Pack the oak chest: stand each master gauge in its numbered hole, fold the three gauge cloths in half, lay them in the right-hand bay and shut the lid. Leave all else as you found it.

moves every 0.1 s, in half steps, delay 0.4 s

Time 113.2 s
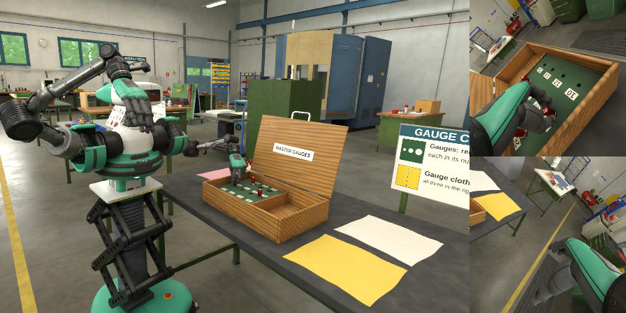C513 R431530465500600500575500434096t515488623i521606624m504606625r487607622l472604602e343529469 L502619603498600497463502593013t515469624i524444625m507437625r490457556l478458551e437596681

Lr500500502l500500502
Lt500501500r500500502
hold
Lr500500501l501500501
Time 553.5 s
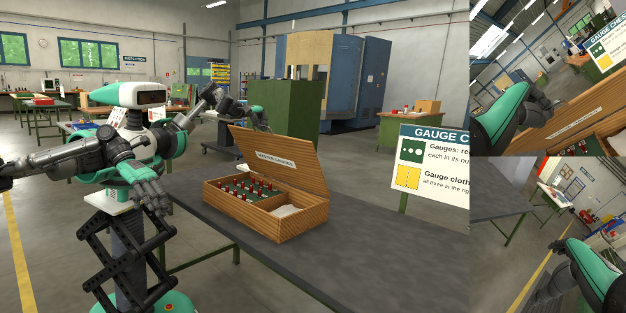C513 R446580432514599490582483446096t515488623i521606624m504606625r487607621l472604602e339562434 L531545560544583535436556448000t516456623i520448624m504454624r488452621l473442609e473512613

L468520479500500497500e491486472
L468522479502498499500e491488469
L470524478503500498500e493490468
L471524479e494492469
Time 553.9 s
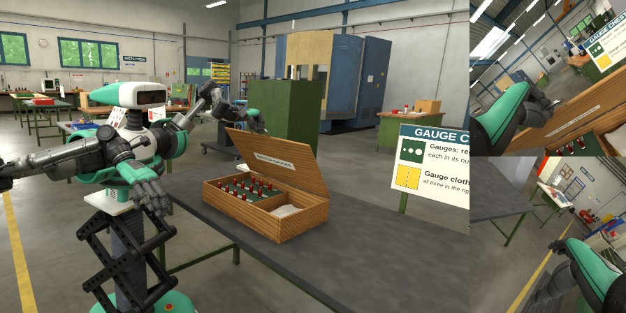C513 R446580432514599490582483446096t515488623i521606624m504606625r487607621l472604602e339562434 L527548557545581537437558449000t516456623i520448624m504454624r488452621l473442609e472510609

L471524479500500497500e494494469
L471526482500498497500e494494466
L472528481502498496500e496496465
L472528481e497498464
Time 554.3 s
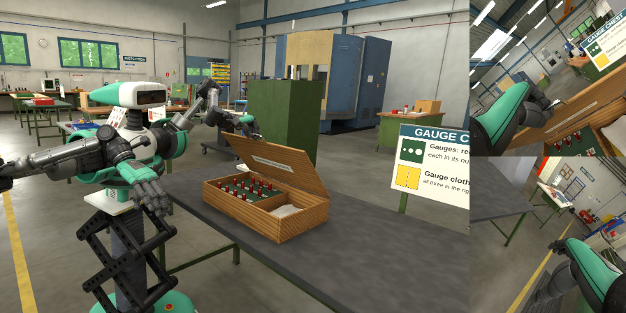C513 R446580432514599490582483446096t515488623i521606624m504606625r487607621l472604602e339562434 L522553552547580538437560450000t515456623i520448624m504454624r488452621l473442609e470507603

L472530481502500499500e497500464
L474530482502500499500e497500464
L475530484502500496500e497502464
L475530484e499504463
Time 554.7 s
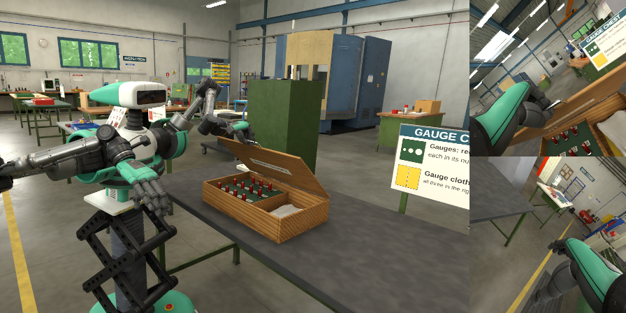C513 R446580432514599490582483446096t515488623i521606624m504606625r487607621l472604602e339562434 L518559549548579539439562451000t516456623i520448624m504454624r488452621l473442609e469506597

L478532484e499506463
L478532484502498499500e499508463
L478534484503498498500e501512462
L479534486502500496500e501512462
